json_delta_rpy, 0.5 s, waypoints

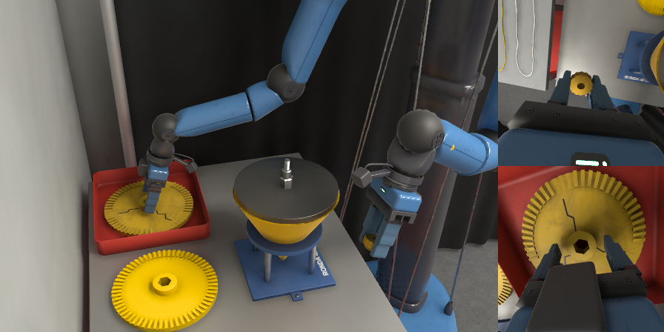R 463 -527 42, 24 -19 -95, -63 -78 0, 82. L 468 132 268, 33 -7 -94, -58 -80 -15, 37. Base. Camera 1176 433 941, -63 -53 -56, -65 76 0

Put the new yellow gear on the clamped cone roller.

{"right": {"position": {"x": 19.8, "y": 30.7, "z": 78.1}, "rotation": {"roll": -0.1, "pitch": -0.7, "yaw": 7.4}}, "left": {"position": {"x": -0.2, "y": 0.1, "z": 0.6}, "grip": 0.29}}
